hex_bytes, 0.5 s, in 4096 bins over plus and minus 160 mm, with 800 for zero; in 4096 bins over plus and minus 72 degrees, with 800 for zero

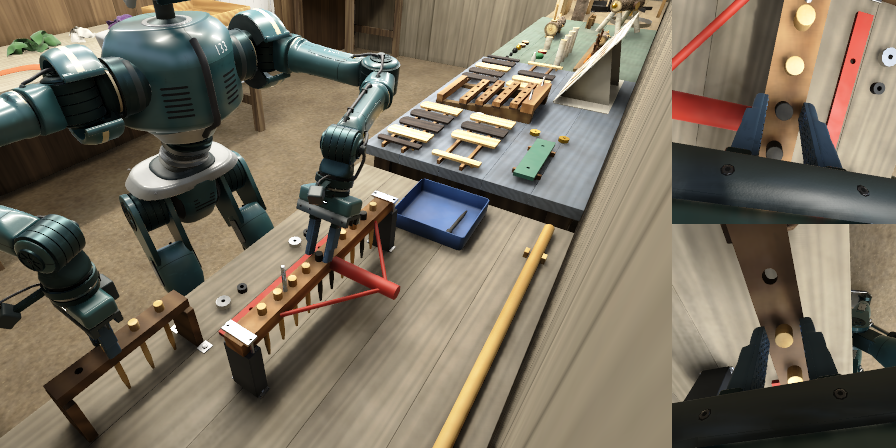R -373 568 424, 1 100 -1, -82 1 57, 30. L -35 541 611, -21 93 -30, -83 0 56, 30. Base. Camera 702, 0 61 79, 100 1 0

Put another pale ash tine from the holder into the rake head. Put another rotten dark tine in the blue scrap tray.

8017FC802800800800FEF8017FE805800800800FF0800800800
